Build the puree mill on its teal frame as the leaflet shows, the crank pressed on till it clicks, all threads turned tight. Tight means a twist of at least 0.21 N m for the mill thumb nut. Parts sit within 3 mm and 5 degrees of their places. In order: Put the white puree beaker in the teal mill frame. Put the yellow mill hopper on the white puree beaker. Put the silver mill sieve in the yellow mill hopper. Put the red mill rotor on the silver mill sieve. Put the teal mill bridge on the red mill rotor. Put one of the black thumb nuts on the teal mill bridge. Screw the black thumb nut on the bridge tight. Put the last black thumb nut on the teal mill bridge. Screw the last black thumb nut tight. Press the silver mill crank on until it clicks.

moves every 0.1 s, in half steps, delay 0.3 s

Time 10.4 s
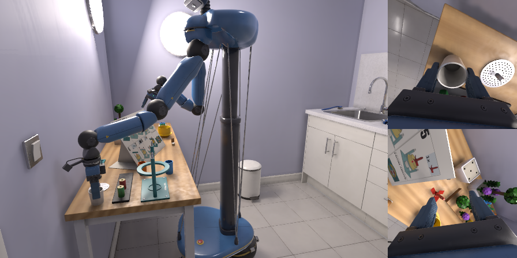C515 R409569654450587499415451520070e501569655 L395622457500600499459501591057e454544507

L501478498499500502500
L506454495497500503500
L522440482489500507500
L540434470482498511500
L553430462476494516500
L560426454473492519500
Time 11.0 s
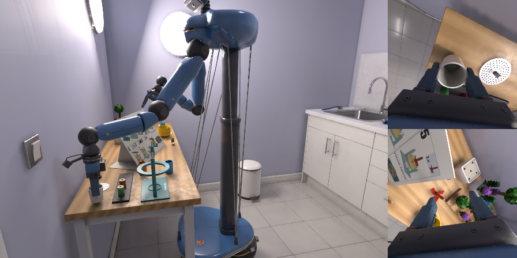C515 R409569654450587499415451520070e501569655 L395615455498600497459502591057e459548510

L565428453475486520500
L567430451477482520500
L574440449482478519500
L580454445486474519500
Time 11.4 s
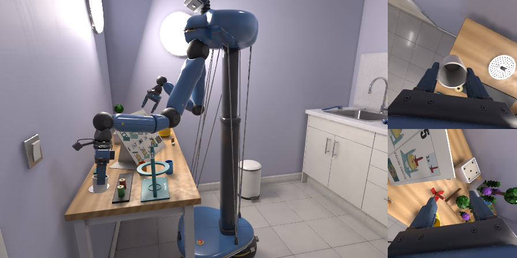C515 R409569654450587499415451520070e501569655 L407600447486597479454512588057e472558516

L581470445488472517500
L578484451491474516500
L557500463492482512500
L534516477496488507500
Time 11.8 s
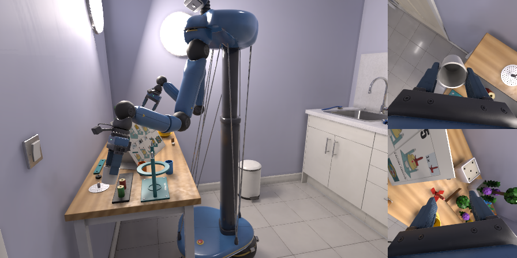C515 R409569654450587499415451520070e501569655 L424588435477590463437515576057e482562518

L514514490
L502506499
hold
hold
